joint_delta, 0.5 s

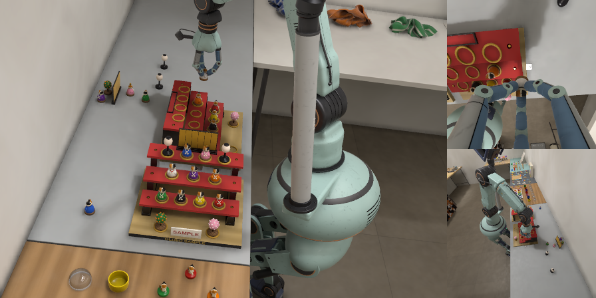R joints 11 8 111 1 51 84, 395 -81 914, -2 -2 -100, -9 -100 2, 13, tips 0 -15 146, 13 7 146, -13 7 146. Torso joints 171. Base. Camera -382 1190 1808, 36 -69 -63, -83 -54 11

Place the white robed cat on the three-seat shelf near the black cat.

R313424590457500713487t500511495i486492492m514492492 B500500500
